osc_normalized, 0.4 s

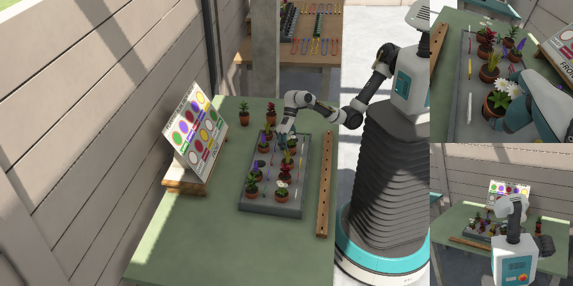R 557 -78 41, -8 28 -96, 86 50 8, 52, tips 13 11 124, 24 78 125, 6 77 125, -10 43 56, -22 42 51. Base. Camera 1144 1205 1161, -14 -78 -61, -96 25 -9

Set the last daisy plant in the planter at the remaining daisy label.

[0.002, -0.005, -0.098, 0.000, 0.000, 0.000, 0.22, -0.003, -0.050, 0.006, 0.000, 0.034, 0.007, 0.000, 0.022, 0.007, 0.000, 0.000, 0.000, 0.000, 0.000, 0.000, 0.000, 0.000, 0.000]
